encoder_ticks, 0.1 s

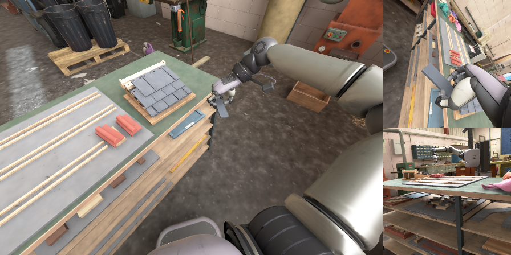R joints 144 59 37 94 -30 -69 -72, 465 -207 981, 3 2 -100, 8 100 3, 14, tips 14 20 91, 14 56 92, 6 37 53, -8 36 47. Torso joints 680. Base. Head -14 53. Camera 123 -22 1345, 59 -15 -80, -25 -97 0
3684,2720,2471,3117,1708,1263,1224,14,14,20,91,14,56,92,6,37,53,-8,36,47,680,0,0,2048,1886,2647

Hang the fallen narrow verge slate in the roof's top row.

3686,2721,2471,3118,1707,1263,1225,0,15,32,86,16,44,86,6,37,53,-8,36,47,680,29,0,2126,1887,2647
